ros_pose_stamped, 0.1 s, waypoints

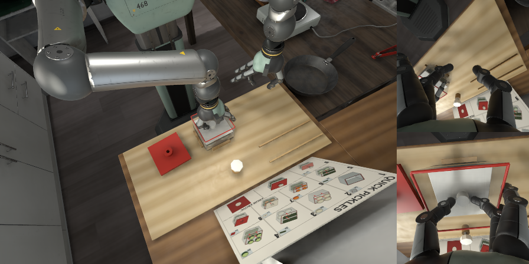R 447 8 87, -1 4 -100, -1 100 4, 29, tips 0 -24 145, 23 78 145, 0 23 146, -23 79 145. L 429 223 167, -1 0 -100, 71 70 -1, 38, tips 0 29 145, 23 -101 131, 0 -27 147, -23 -103 129. Base. Camera 777 -138 761, -43 11 -90, 44 89 -10
right_pose: {position: {x: 0.4473, y: 0.0085, z: 0.0871}, orientation: {x: 0.003, y: -1.000, z: -0.022, w: 0.003}}
right_gripper: {position: 0.0292}
right_thumb: {thumb_x: 0.0000, thumb_y: -0.0240, thumb_z: 0.1449}
right_index: {index_x: 0.0230, index_y: 0.0780, index_z: 0.1453}
right_middle: {middle_x: 0.0000, middle_y: 0.0229, middle_z: 0.1465}
right_ring: {ring_x: -0.0230, ring_y: 0.0786, ring_z: 0.1450}
left_pose: {position: {x: 0.4290, y: 0.2234, z: 0.1671}, orientation: {x: -0.387, y: -0.922, z: 0.003, w: 0.006}}
left_gripper: {position: 0.0375}
left_thumb: {thumb_x: 0.0000, thumb_y: 0.0287, thumb_z: 0.1453}
left_index: {index_x: 0.0230, index_y: -0.1009, index_z: 0.1308}
left_middle: {middle_x: 0.0000, middle_y: -0.0265, middle_z: 0.1471}
left_ring: {ring_x: -0.0230, ring_y: -0.1025, ring_z: 0.1292}
base: {forward: 0.0000, left: 0.0000, turn_left: 0.000}

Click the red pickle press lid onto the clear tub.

right_pose: {position: {x: 0.4466, y: 0.0081, z: 0.0870}, orientation: {x: 0.003, y: -1.000, z: -0.018, w: 0.005}}
right_gripper: {position: 0.0322}
right_thumb: {thumb_x: 0.0000, thumb_y: -0.0255, thumb_z: 0.1448}
right_index: {index_x: 0.0230, index_y: 0.0777, index_z: 0.1454}
right_middle: {middle_x: 0.0000, middle_y: 0.0243, middle_z: 0.1464}
right_ring: {ring_x: -0.0230, ring_y: 0.0789, ring_z: 0.1448}
left_pose: {position: {x: 0.4296, y: 0.2241, z: 0.1667}, orientation: {x: -0.387, y: -0.922, z: 0.003, w: 0.006}}
left_thumb: {thumb_x: 0.0000, thumb_y: 0.0285, thumb_z: 0.1453}
left_index: {index_x: 0.0230, index_y: -0.1034, index_z: 0.1283}
left_middle: {middle_x: 0.0000, middle_y: -0.0266, middle_z: 0.1471}
left_ring: {ring_x: -0.0230, ring_y: -0.1024, ring_z: 0.1298}
base: {forward: -0.0004, left: -0.0002, turn_left: 0.000}
